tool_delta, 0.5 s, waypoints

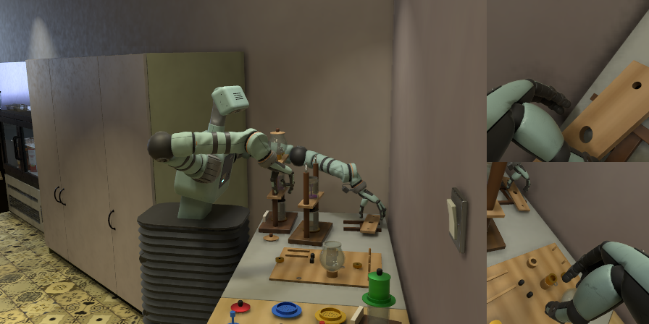R 120 432 1650, 0 99 12, 100 -1 9, 18, tips 13 18 104, 13 61 105, 5 37 62. L 508 648 2021, 0 100 0, -93 0 36, 68, tips 12 1 104, 18 -80 105, 4 -80 105. Base. Camera 697, -1 20 98, 100 3 0

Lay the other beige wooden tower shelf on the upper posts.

R500500500500500500501t500500500i500500500m500499499 L500500525501501500499t500500500i500500500m500499500 B500500500
